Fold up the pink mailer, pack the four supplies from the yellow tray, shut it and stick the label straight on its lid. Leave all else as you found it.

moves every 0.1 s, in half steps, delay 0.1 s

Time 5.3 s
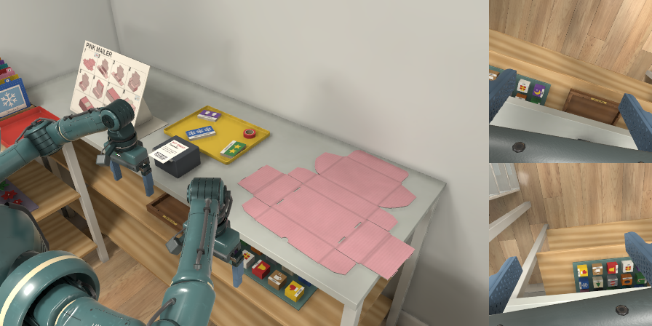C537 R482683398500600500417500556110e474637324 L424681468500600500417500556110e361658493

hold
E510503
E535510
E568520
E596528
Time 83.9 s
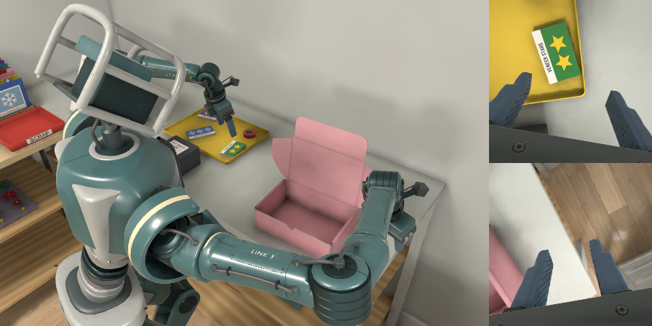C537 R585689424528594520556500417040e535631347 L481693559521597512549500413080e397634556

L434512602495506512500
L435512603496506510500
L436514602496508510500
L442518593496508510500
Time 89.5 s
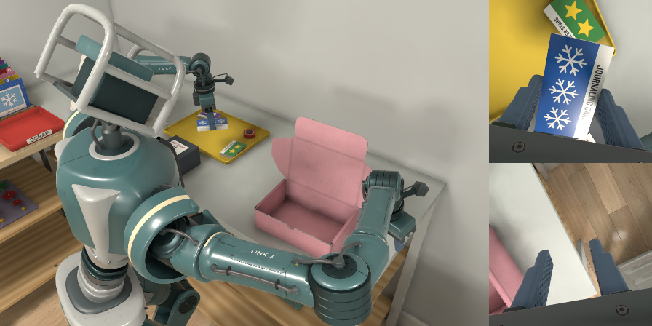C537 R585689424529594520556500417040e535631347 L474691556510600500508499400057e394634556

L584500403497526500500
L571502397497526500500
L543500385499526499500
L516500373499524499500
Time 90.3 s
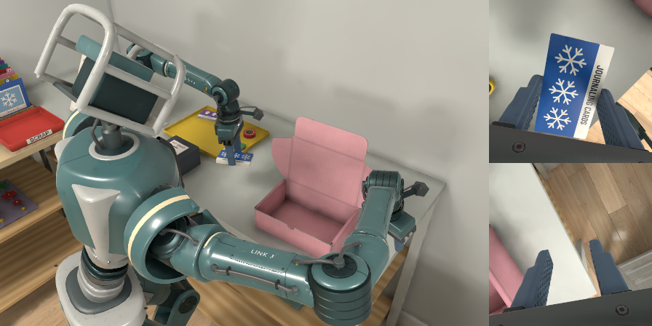C537 R585689424529594520556500417040e535631347 L493691506508599495471497404057e428626551

L577508425500520500500
L588508431501518499500
L592508435500518497500
L592508435500520497500
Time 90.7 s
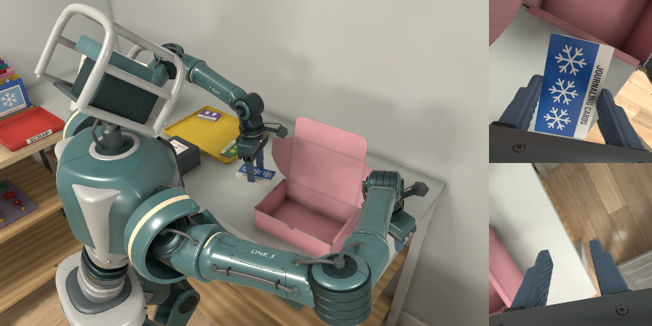C537 R585689424529594520556500417040e535631347 L509692491508600494459498409057e445625543

L595506435501520496500
L595506435503518497500
L594508437503518497500
L587508441501518496500
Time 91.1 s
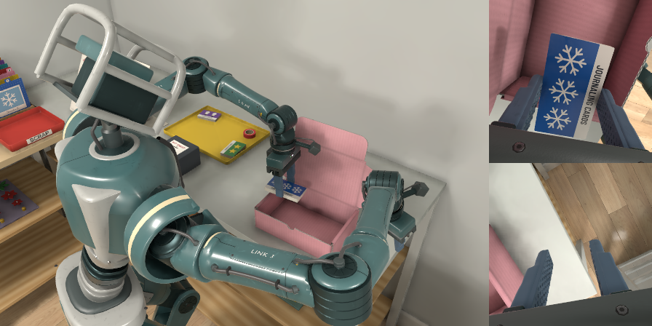C537 R585689424529594520556500417040e535631347 L529694477507600494446499416057e464629527

L554504462
L519500491500504497500
hold
hold
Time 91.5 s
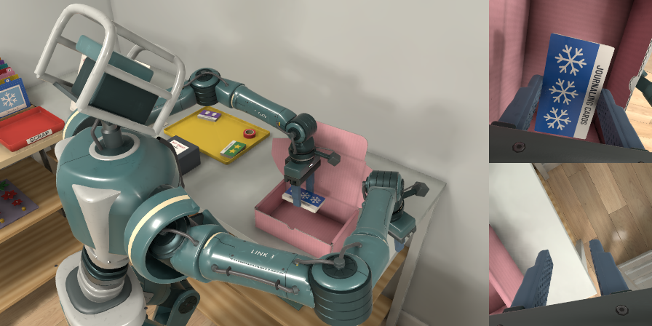C537 R585689424529594520556500417040e535631347 L539695470509599494440500420057e472633516

hold
L500500500
L500514500
L500540500
L501558501
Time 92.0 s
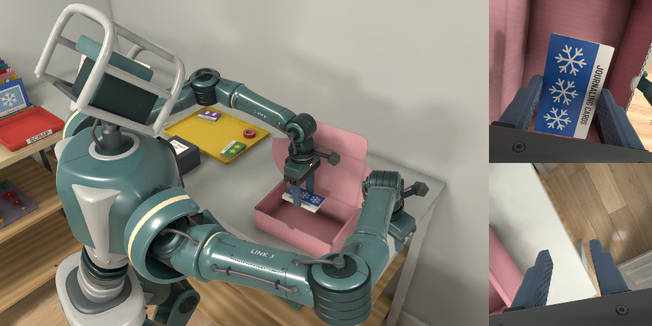C537 R585689424529594520556500417040e535631347 L539696470509599494440500420057e473633516

L500562500
L500562500
L500562500
L500554500
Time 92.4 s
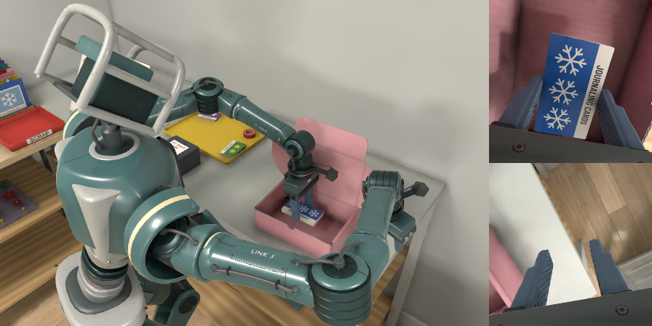C537 R585689424528594520556500417040e535631347 L539711470508599494440500420057e474642515

L500538500
L500524500
L500520500
L500516500
